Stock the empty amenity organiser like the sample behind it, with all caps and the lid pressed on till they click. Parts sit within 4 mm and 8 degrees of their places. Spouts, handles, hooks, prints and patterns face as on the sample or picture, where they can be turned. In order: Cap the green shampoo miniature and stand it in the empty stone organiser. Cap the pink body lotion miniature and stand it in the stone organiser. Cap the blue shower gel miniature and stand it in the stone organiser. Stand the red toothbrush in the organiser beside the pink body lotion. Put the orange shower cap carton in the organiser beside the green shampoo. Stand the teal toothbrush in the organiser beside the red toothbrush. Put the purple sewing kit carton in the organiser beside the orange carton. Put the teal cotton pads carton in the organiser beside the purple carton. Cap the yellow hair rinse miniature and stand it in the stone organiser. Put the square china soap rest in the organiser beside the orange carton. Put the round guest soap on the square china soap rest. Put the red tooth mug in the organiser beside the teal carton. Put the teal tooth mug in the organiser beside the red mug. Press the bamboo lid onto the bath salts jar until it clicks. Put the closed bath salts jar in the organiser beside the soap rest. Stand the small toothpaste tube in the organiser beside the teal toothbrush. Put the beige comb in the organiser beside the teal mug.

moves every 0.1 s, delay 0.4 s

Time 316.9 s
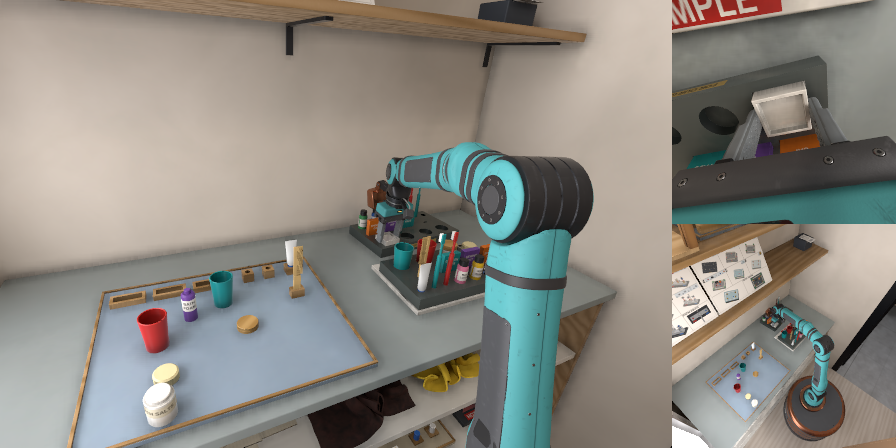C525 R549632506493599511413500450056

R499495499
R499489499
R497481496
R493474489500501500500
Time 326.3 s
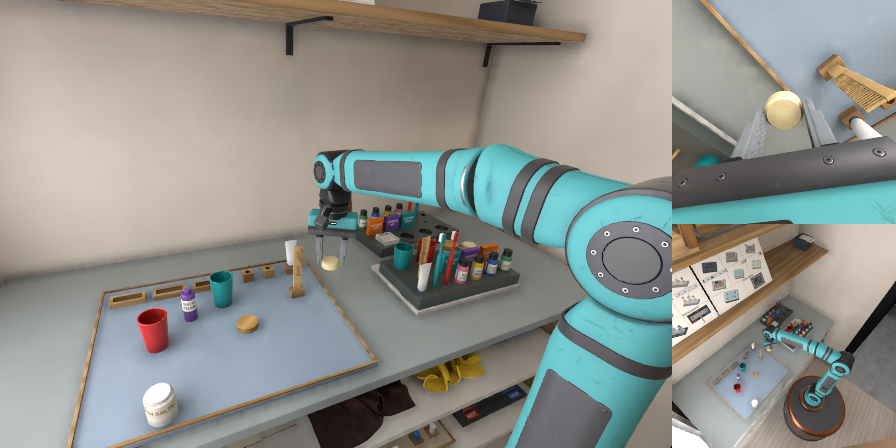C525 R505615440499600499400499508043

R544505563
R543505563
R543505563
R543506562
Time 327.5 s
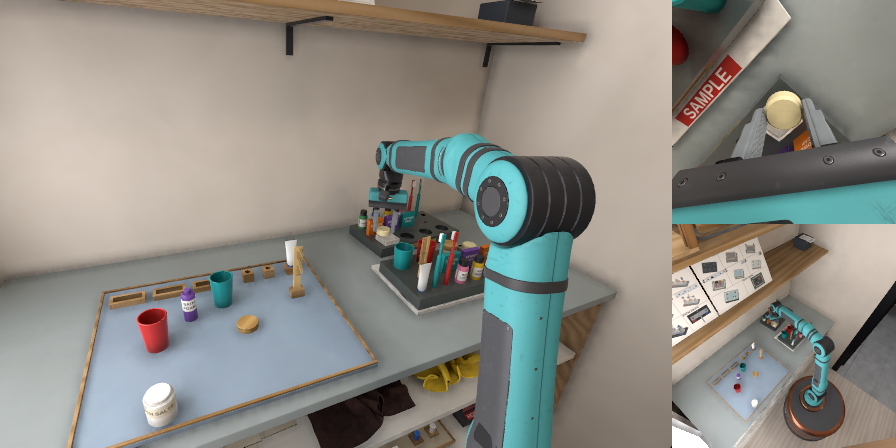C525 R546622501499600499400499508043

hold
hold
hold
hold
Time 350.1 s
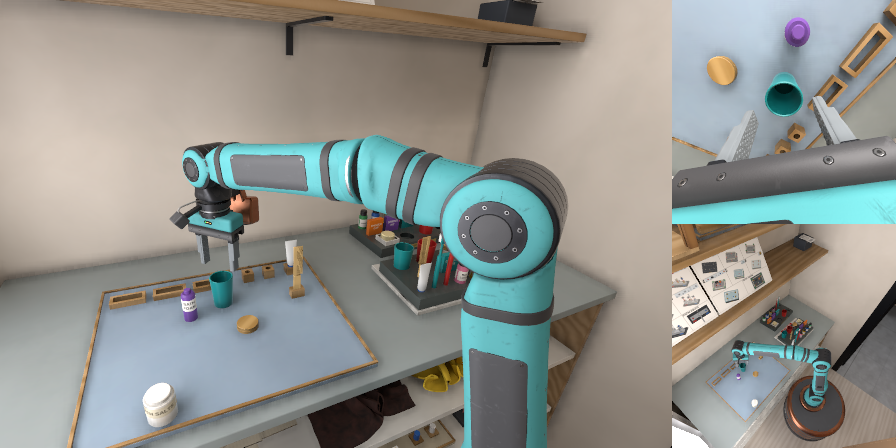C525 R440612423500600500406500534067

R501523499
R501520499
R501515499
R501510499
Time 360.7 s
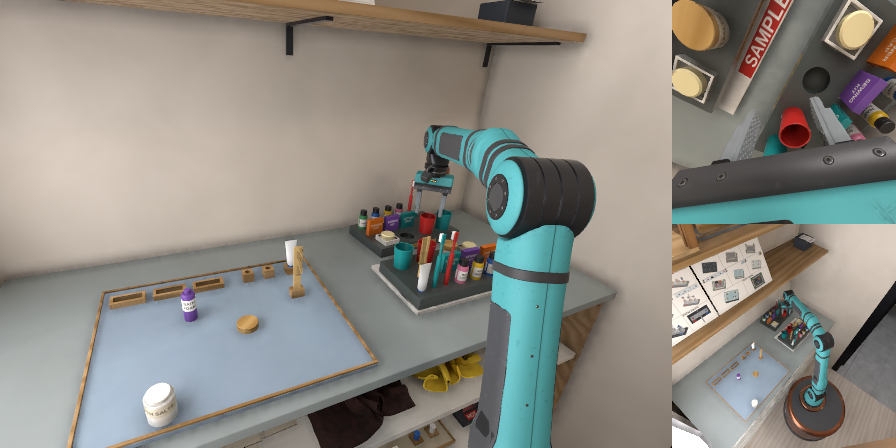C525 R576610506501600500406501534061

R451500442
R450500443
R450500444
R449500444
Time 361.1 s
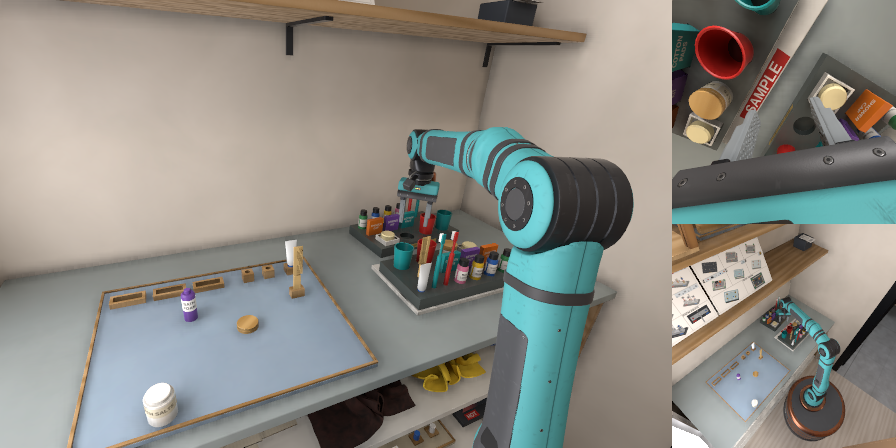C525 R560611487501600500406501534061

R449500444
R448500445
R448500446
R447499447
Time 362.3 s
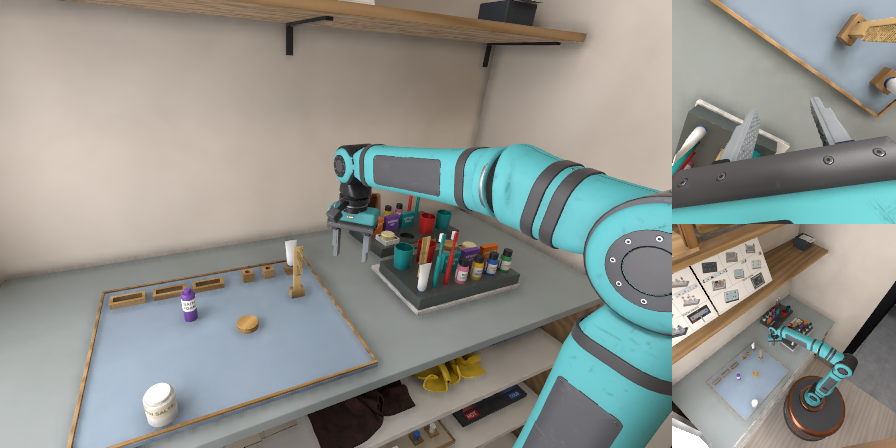C525 R510612435501600500406501534061

R435501462
R434503464
R435507466
R439515469
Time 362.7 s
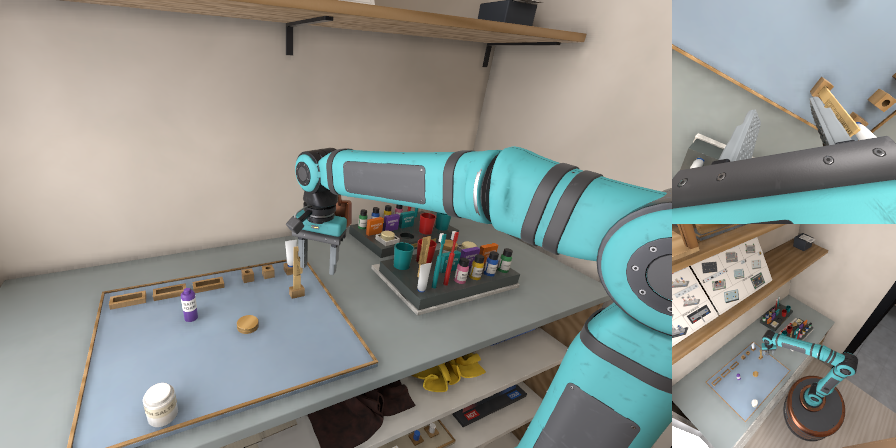C525 R491612421501600500406501534061

R446523473
R460529480
R474530487
R487525493
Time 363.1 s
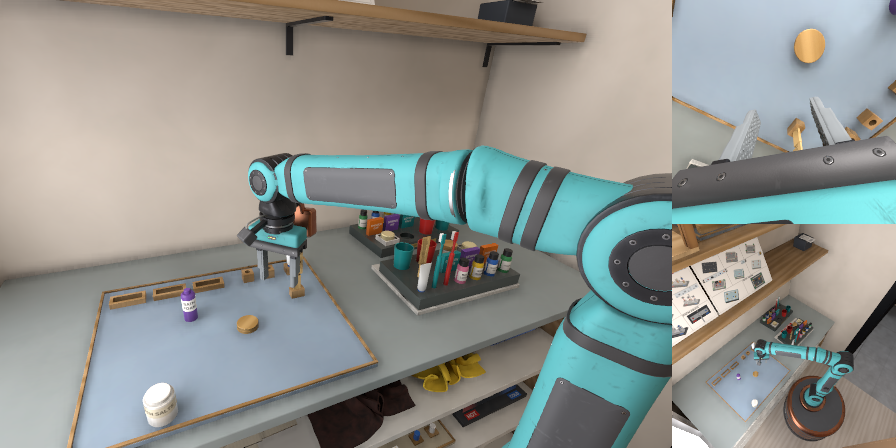C525 R473614410501600500406501534061

R495518497
R499510499
hold
hold
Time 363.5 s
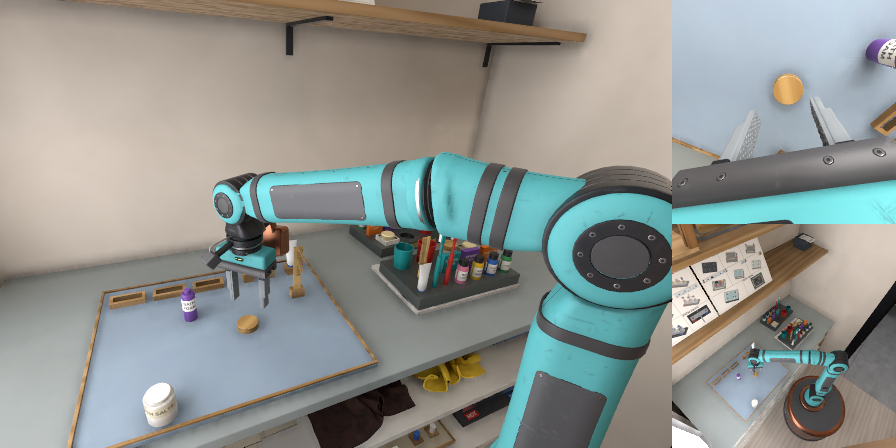C525 R460624403501600500406501534061

hold
hold
hold
hold
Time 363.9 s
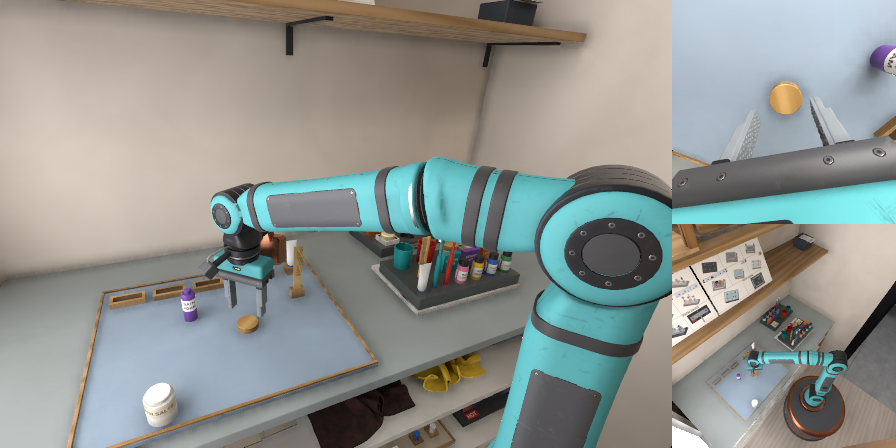C525 R459627403500600500406501534061

R502499501
hold
hold
R502499500
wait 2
R501503500
R500508500500499501500
R500516500
R501522500
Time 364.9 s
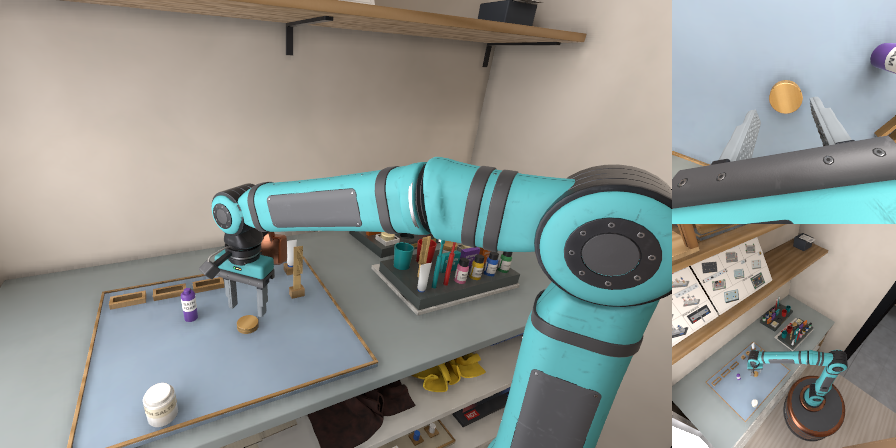C525 R459627404500600500406501534061

R501523499
R501520499
R501515499
R501510500
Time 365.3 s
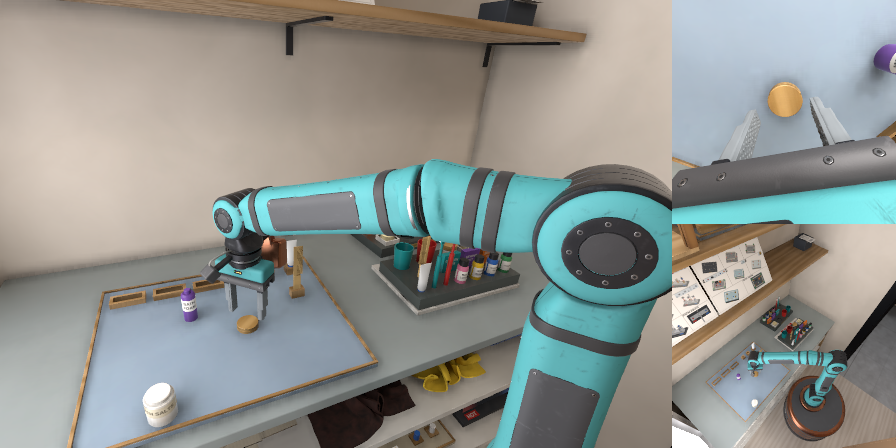C525 R459630404500600499406500533061

R501505500
hold
hold
R501499499500500500460
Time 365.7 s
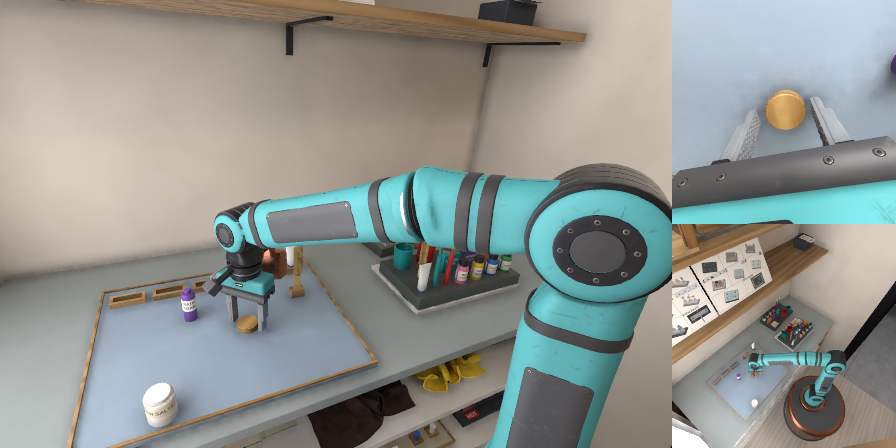C525 R459637404500600500406500533061

R501499500500500500460
R501499500500500500460
R501499500500500500490
R501498499500500500490
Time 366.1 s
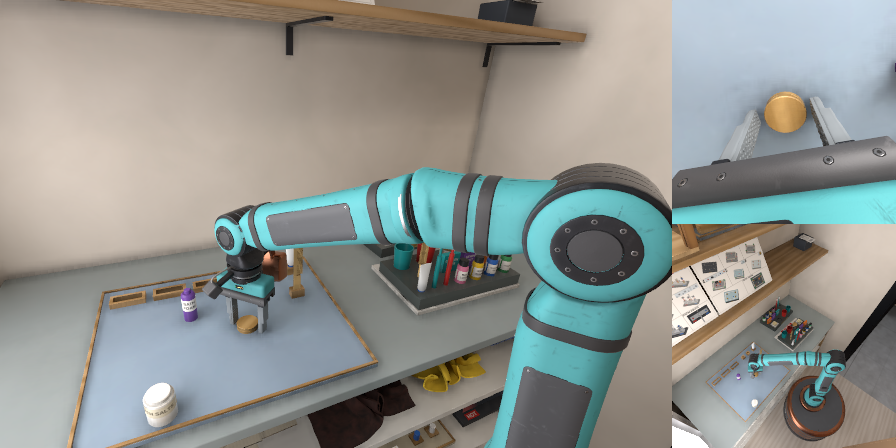C525 R459638404500600500406500533053

R501492499500500500490
R500485496
R496475485
R490468471501501500500
R482466456
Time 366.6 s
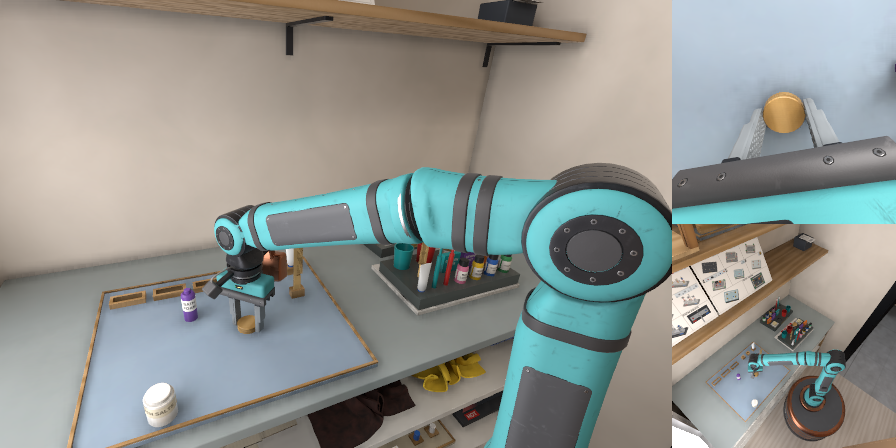C525 R459638404500600499406500533046

R476468445500501500500
R472474439
R470480436
R471486434
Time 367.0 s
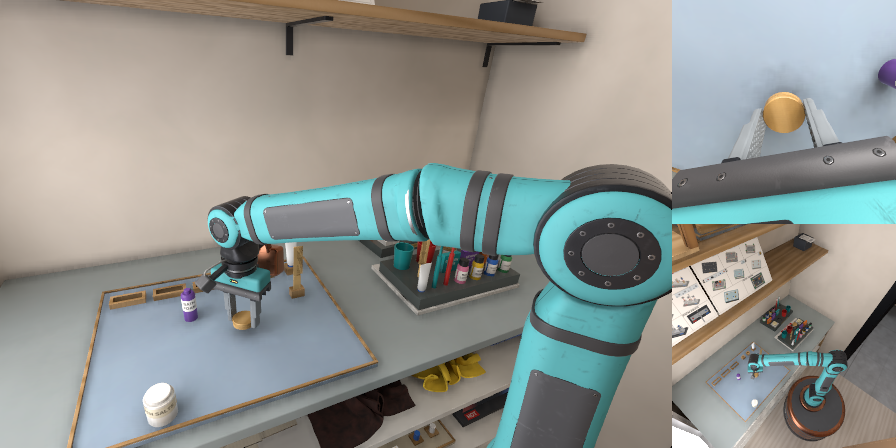C525 R456629397500600501406500534046

R472489433
R474491434499499501500
R476492437
R480497446
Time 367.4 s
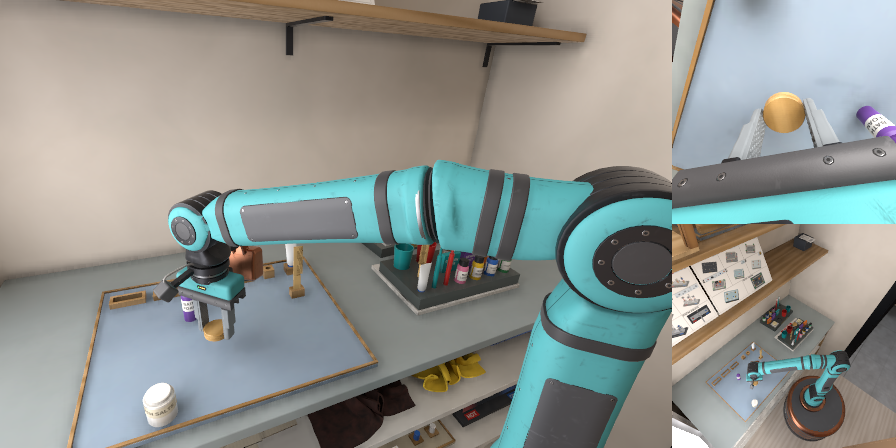C525 R447622377500600501406500534046

R484501456
R490506472
R495509484
hold
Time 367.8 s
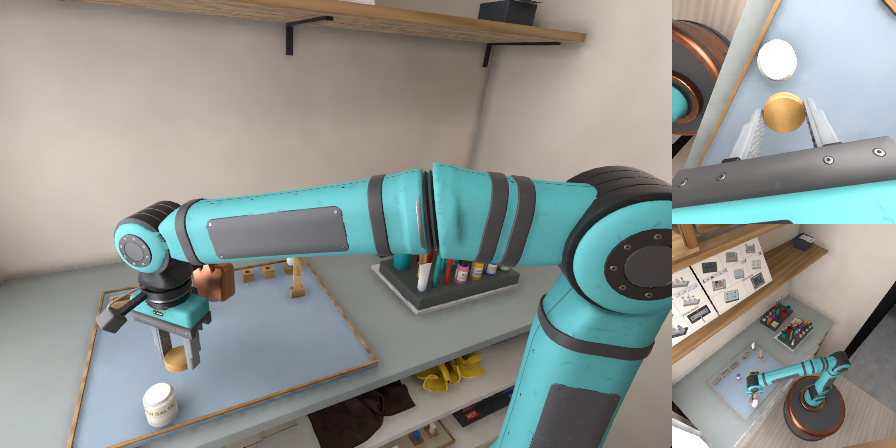C525 R439620356500600501406500533046

R500504498
hold
hold
hold
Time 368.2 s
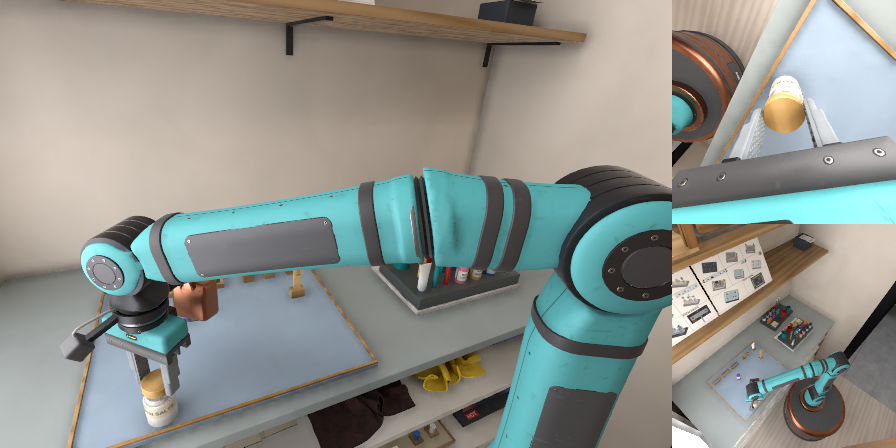C525 R437622349500600500406500533046

hold
R501502500
R500505501
R500508501
R500509500501500499500
R501508500
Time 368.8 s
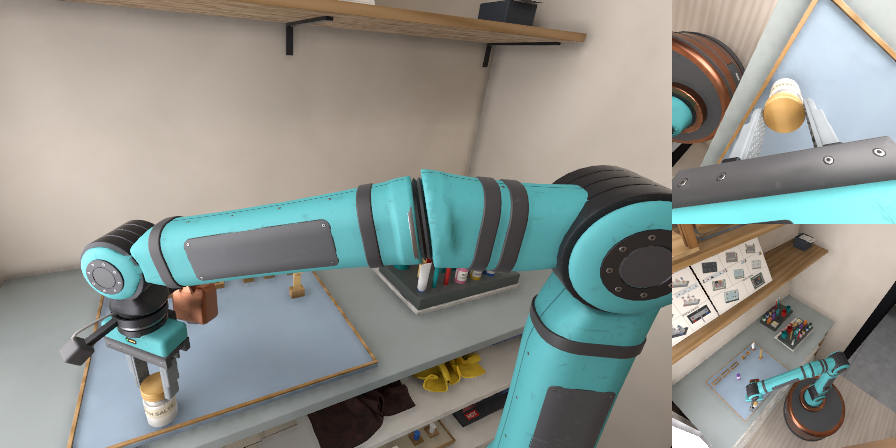C525 R437623349500600500406500533046

R501508499
R501508500
R501509500
R501510500
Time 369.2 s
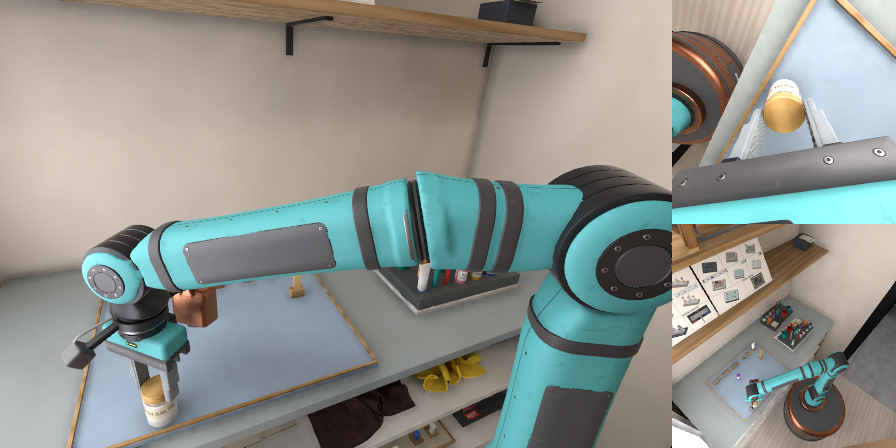C525 R436626349500600500406500533046

hold
hold
hold
hold
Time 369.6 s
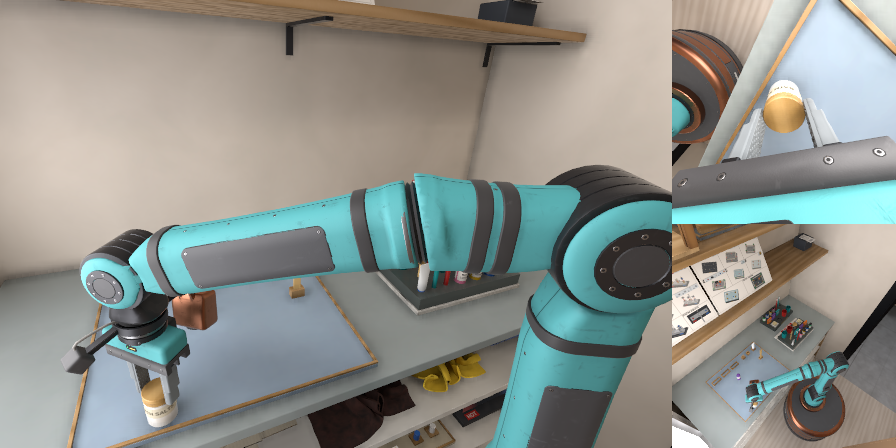C525 R436626349500600501406500533046

R501504499
R501501499
R501499499
R501497500500500500510
R501497500500500501509
hold
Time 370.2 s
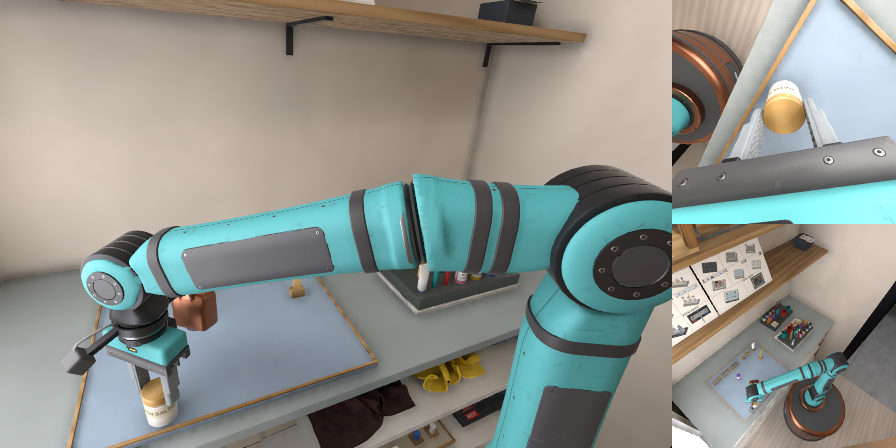C525 R436627349500600501406500533046

hold
R502497499
R501493499
R501488499
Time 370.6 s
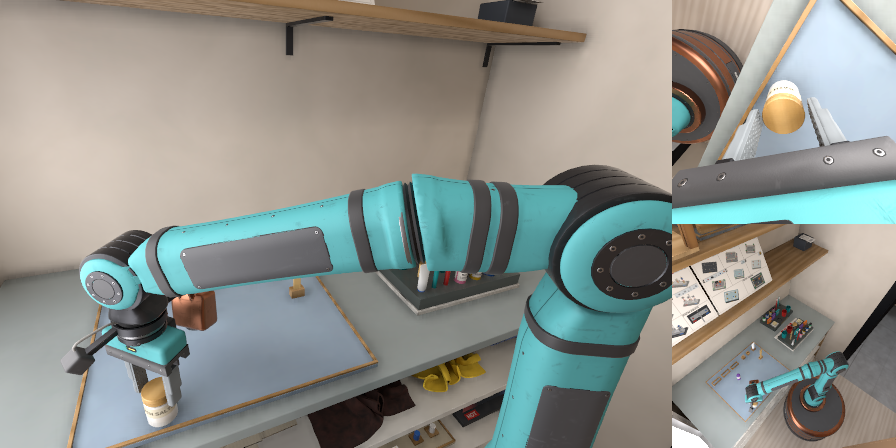C525 R436627349500600501406500533055

R501485500
R502486500
R502490500
hold
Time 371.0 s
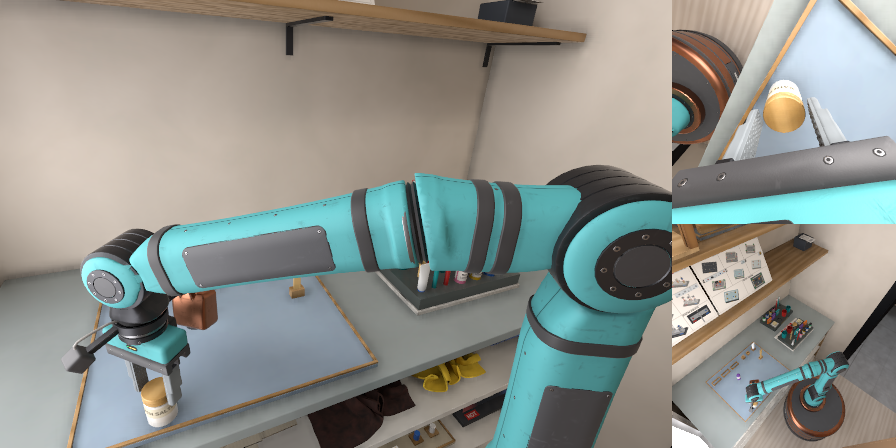C525 R436625349500600501406500533055

hold
R501498500500500500460
R501499499500500500460
R501499499500500500460
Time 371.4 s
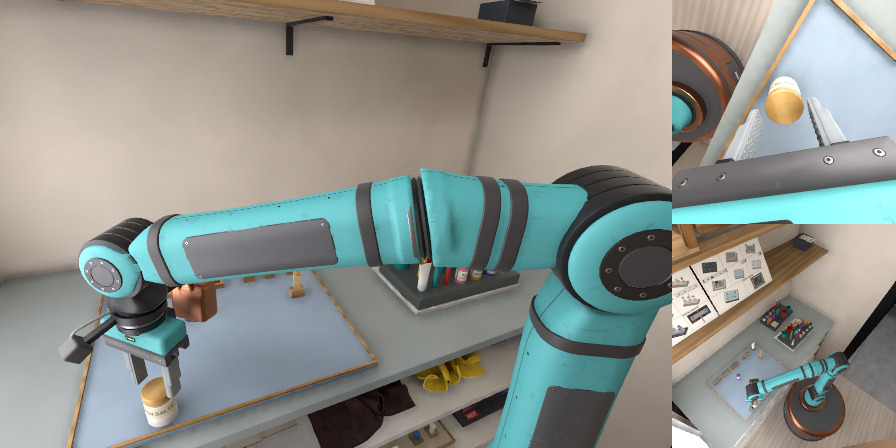C525 R436622349500600501406500533055

R501499499500500500472
hold
hold
hold
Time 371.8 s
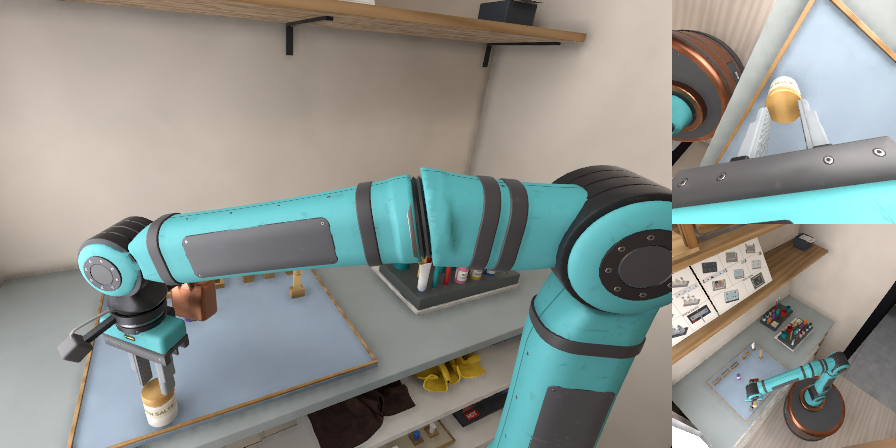C525 R436622349500600500406500533015

R501502500
R501505500
R501509500
R501510499
R502510499
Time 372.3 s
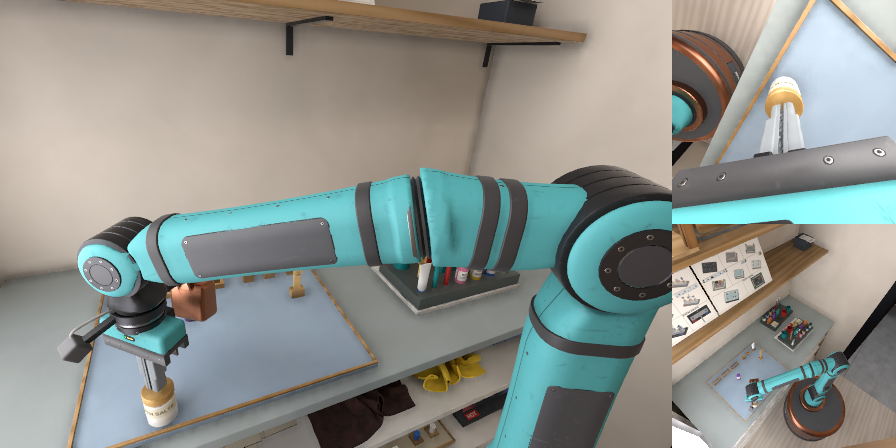C525 R436622349500600500406500533002

R502513499
hold
hold
hold
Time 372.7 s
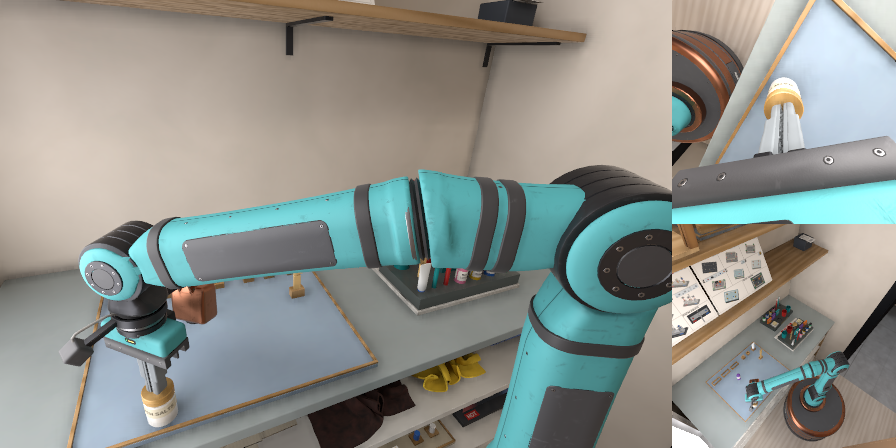C525 R436623349500600500406499533002

R502508500
R502503499
R502499499
R502496499500500499540
R502496499500500500540
R502496499500500500540
R501497500500500500525
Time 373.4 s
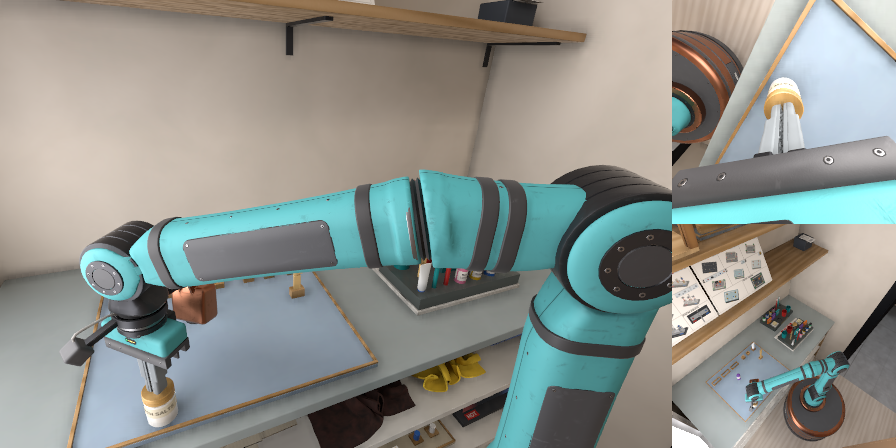C525 R436623349500600500406500533002

R501498500500500500500
hold
hold
R501503499
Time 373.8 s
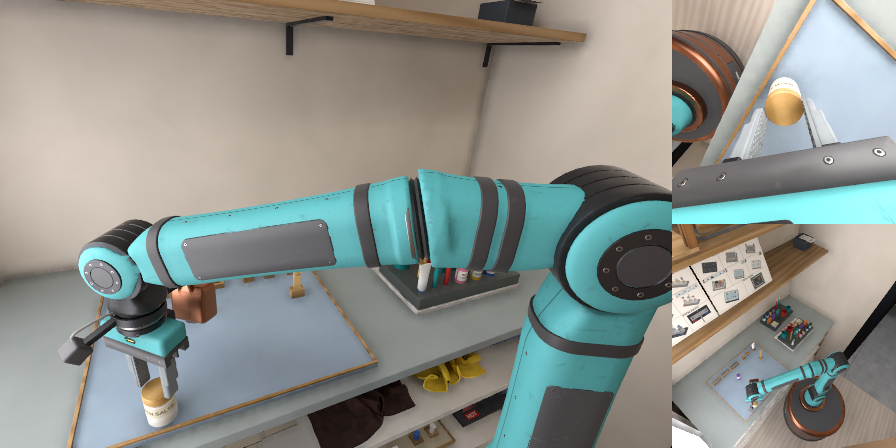C525 R436623349500600500406500533059

R501507499
R501510499
R501509499
R501506499
hold
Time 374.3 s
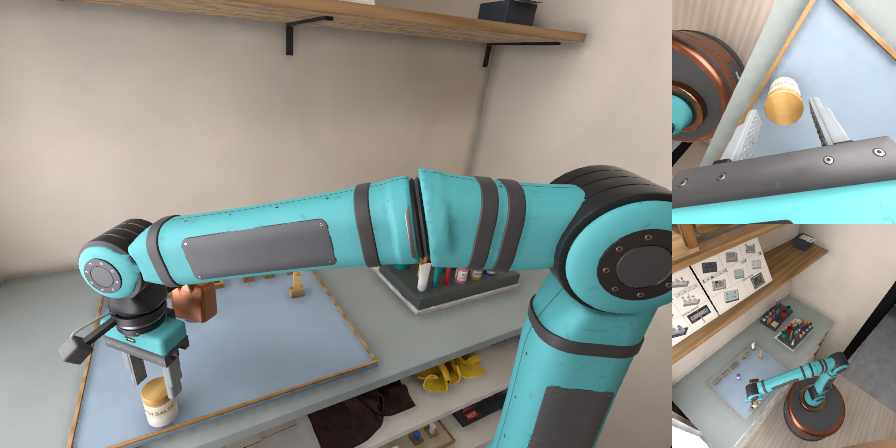C525 R436623349500600500406500533059

R501500500
R501499500500500500482
hold
hold
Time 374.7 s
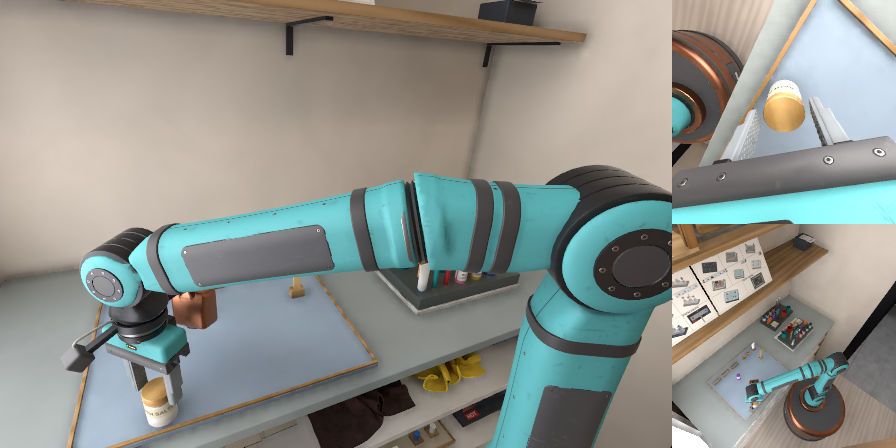C525 R436626349500600500406500533059

hold
R501498500
R502492500
R504486503
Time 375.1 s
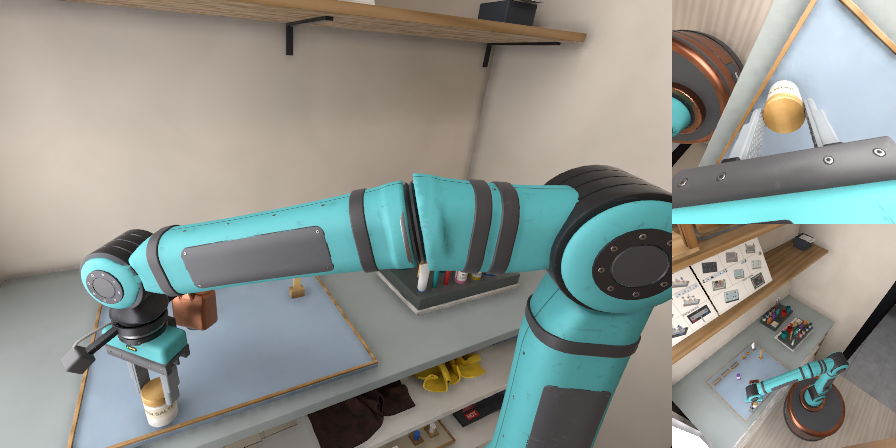C525 R436626349501600500406501533046

R512480512500499501500
R522478525
R533479538500497500500
R541483548500497500500
R545487553501496500500
R547490556501497500500
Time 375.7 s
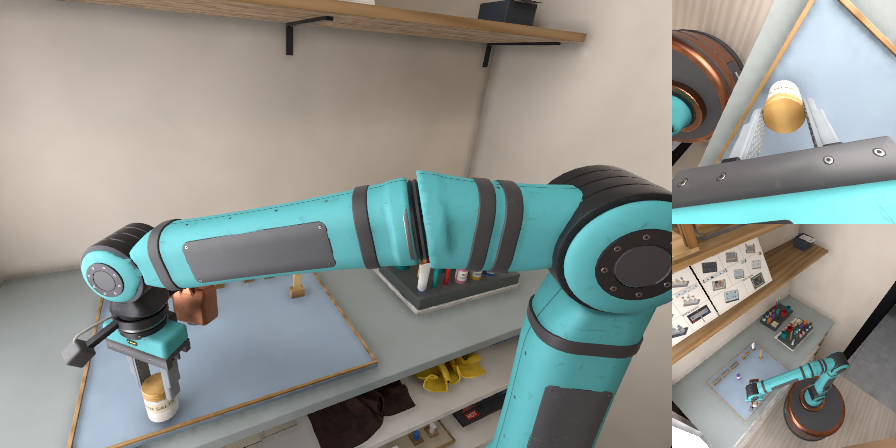C525 R437624350500600500406500533046

R548492556501497500500
R548493556501497500500
R548494556501496499500
R549493556501496499500
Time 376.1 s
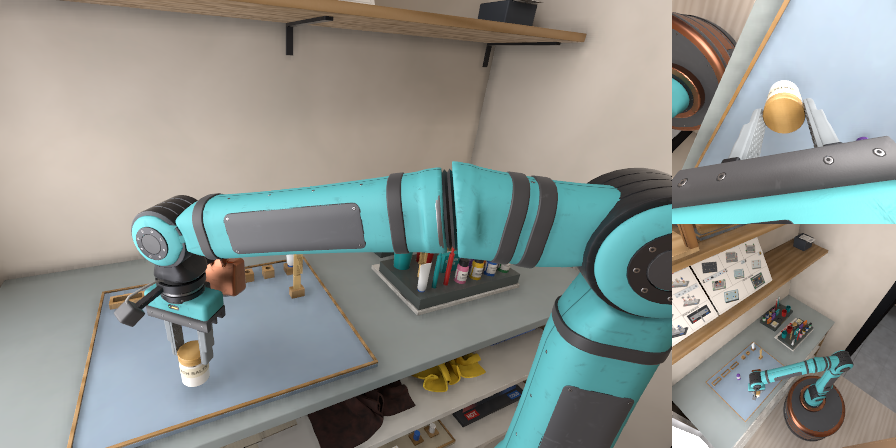C525 R450618367500600499404500529046

R549493556
R549493556501497500500
R549493555501497500500
R549494555501497500500
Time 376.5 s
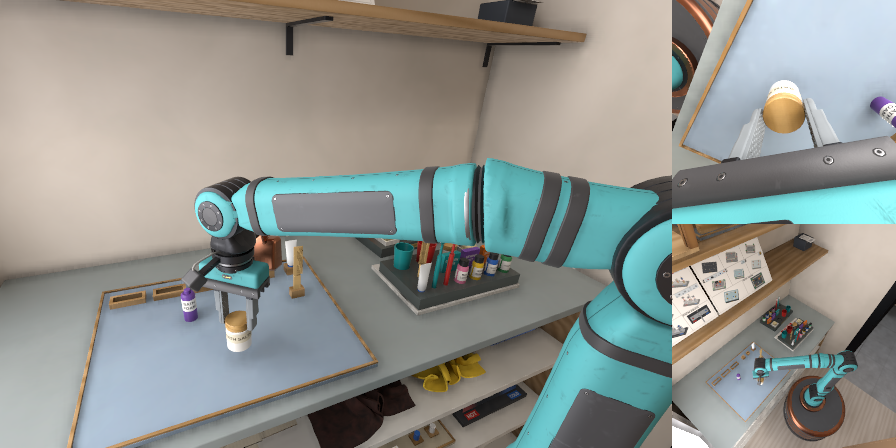C525 R464616385500600500403500526046

R549494555501497500500
R549494556500497500500
R549494556500497499500
R549495556501497499500
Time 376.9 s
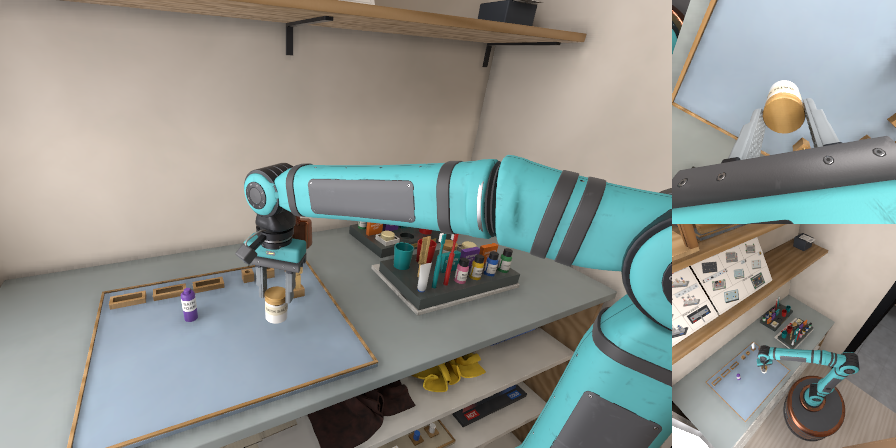C525 R479614403500600500403500522046

R549495556501496499500
R549495556501496500500
R548495557501496500500
R547495557501496499500
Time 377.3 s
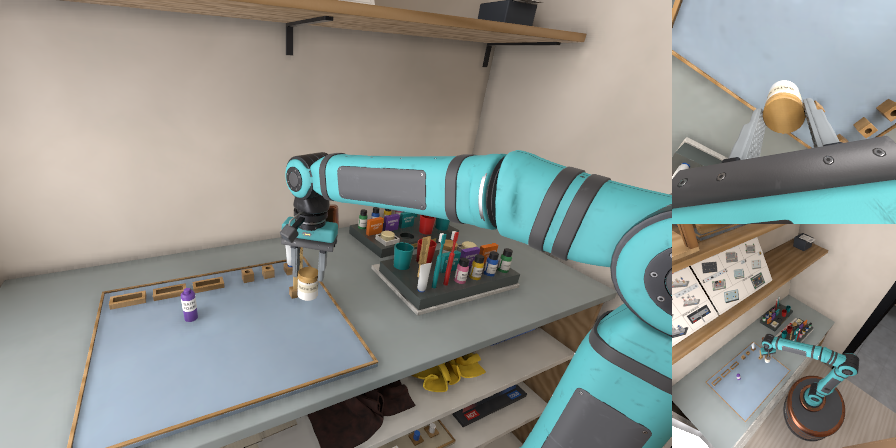C525 R494612422499600499402500519046

R547495557501496499500
R547495557500496499500
R547496558500496500500
R547496558500496500500
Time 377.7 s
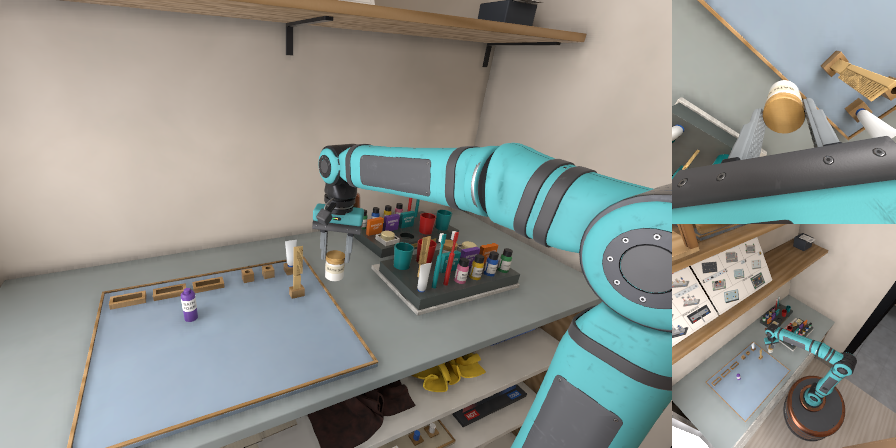C525 R509611440499600500401499515046

R546496558501496499500
R546497558501496499500
R546497558501496499500
R546498558501496500500
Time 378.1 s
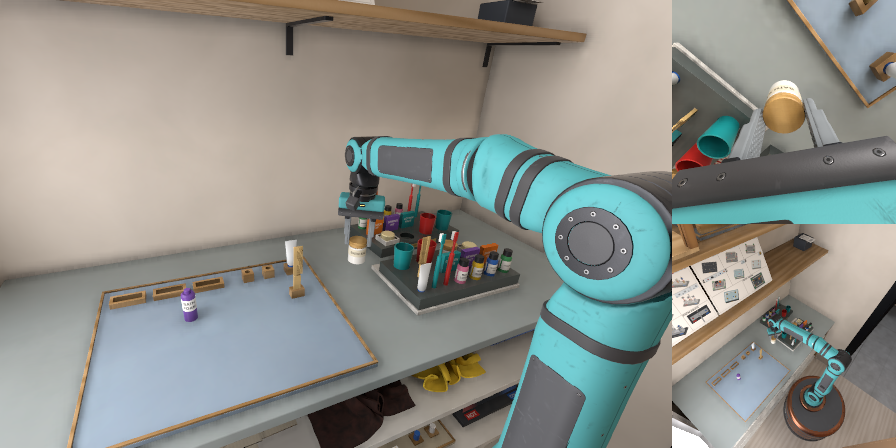C525 R524610459499600499401499510046

R546498558500496500500
R546499558500496500500
R545500558500496499500
R545502557501496499500
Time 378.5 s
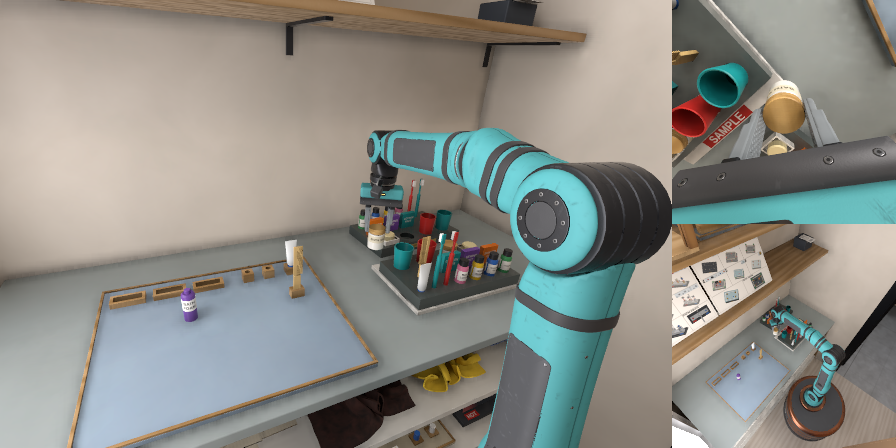C525 R538609478500600500400500506046

R542506554501496499500
R539510550
R532516540500498500500
R523520529500498500500
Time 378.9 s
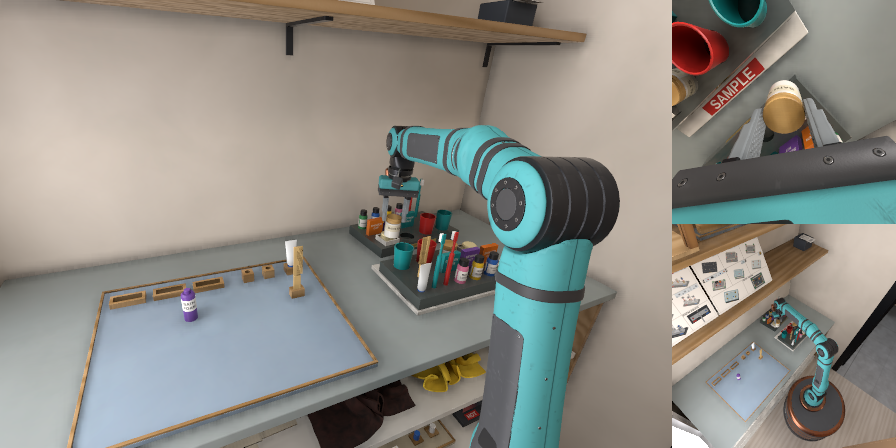C525 R553609497499600499400499501046

R514520516
R506516507
R502509502
hold
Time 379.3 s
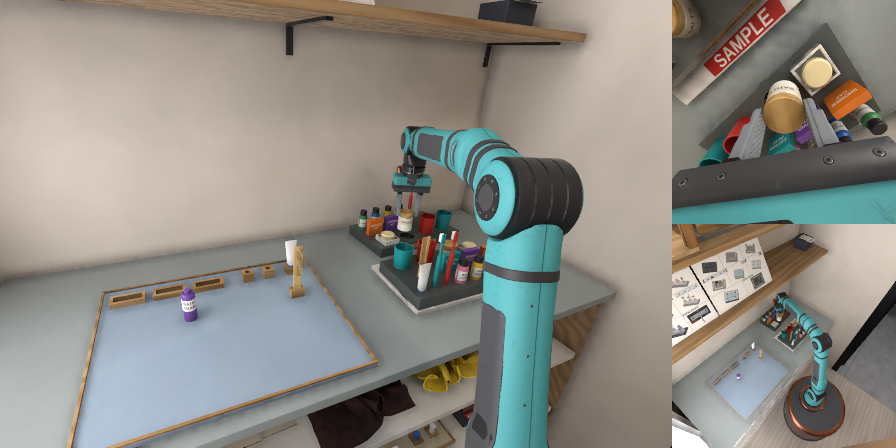C525 R565614513500600499400500498046

hold
hold
hold
hold
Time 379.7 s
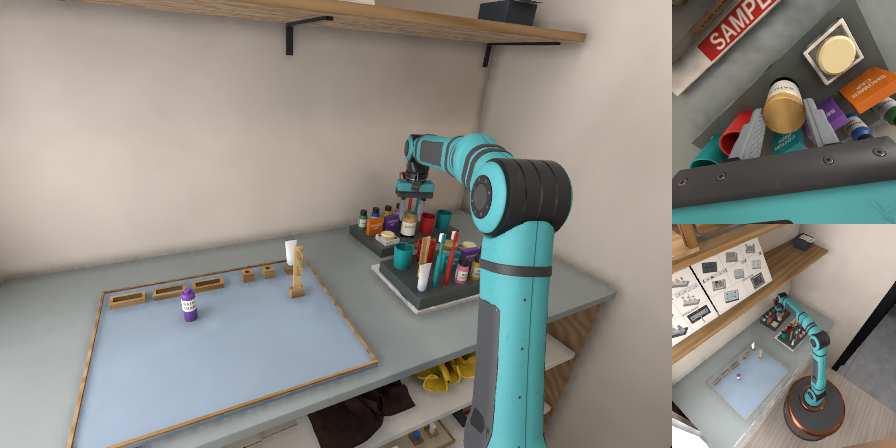C525 R567619517500600499400500497046

R498498498
hold
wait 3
R499499498
R499501498501500499500
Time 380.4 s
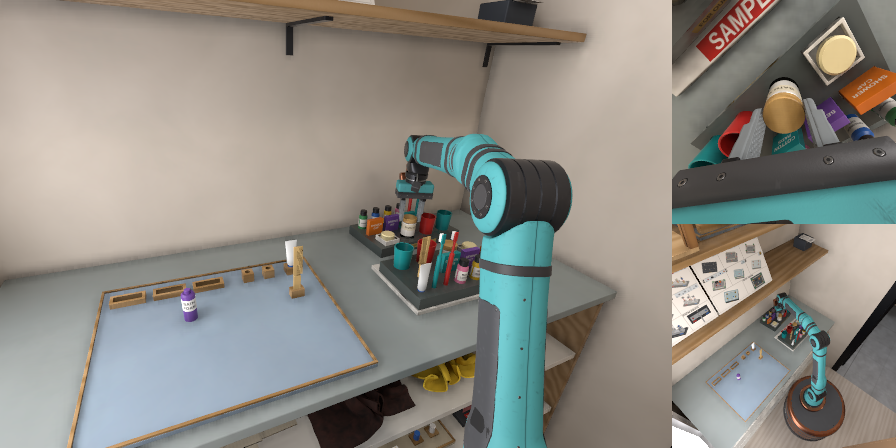C525 R567619516500600500400500497046

R499504498
R500505498
R500506498501500500500
R500506499
R500506499
R499505499
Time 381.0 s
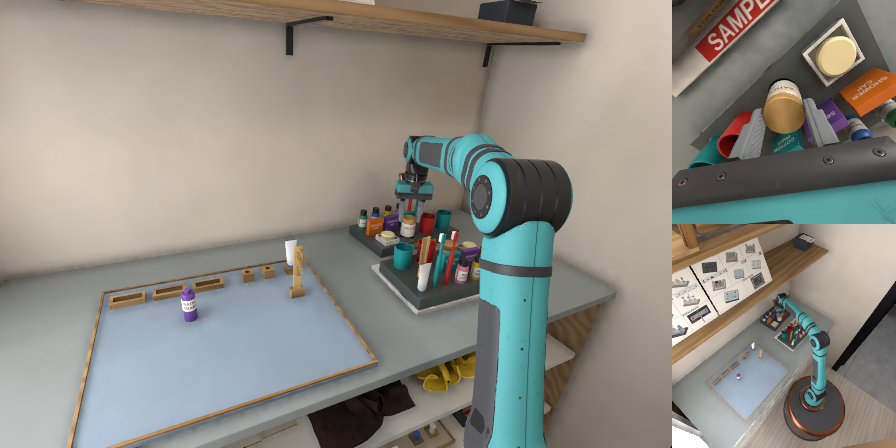C525 R567620516500600500400500497046

R499505499
R499505499
R500504499
R500504499
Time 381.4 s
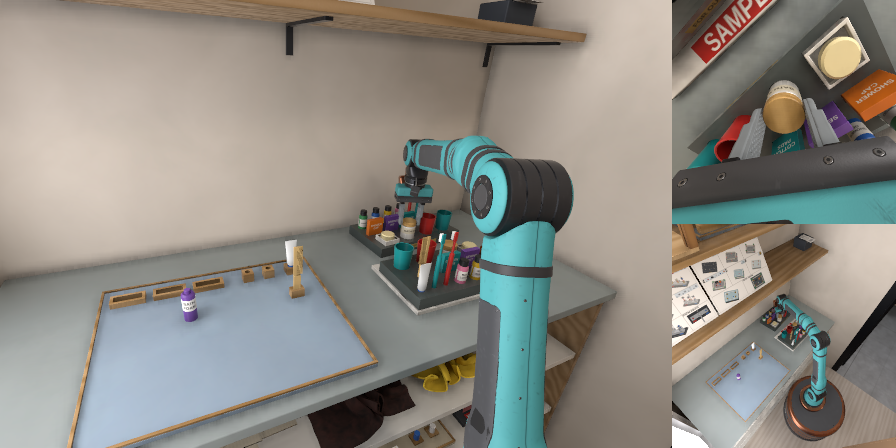C525 R567623516500600501400500497046

hold
hold
R499500498500500500510
R499500498500500500508
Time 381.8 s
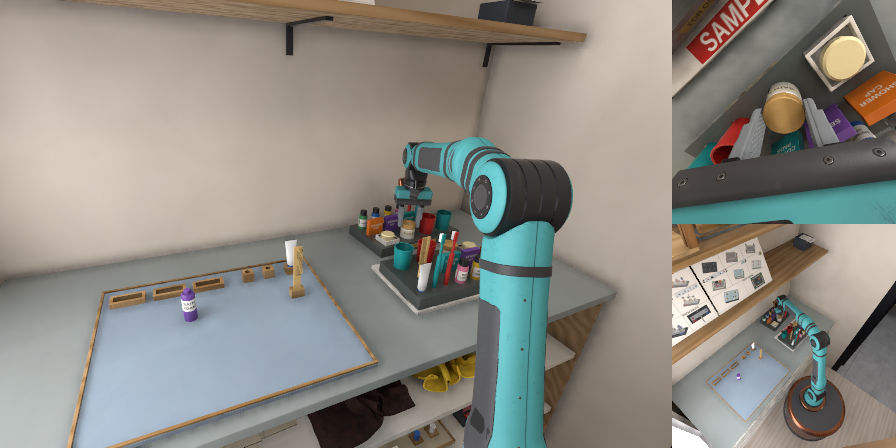C525 R567625516500600501400500497046

hold
R500494499
R500488499
R497476497500501500500
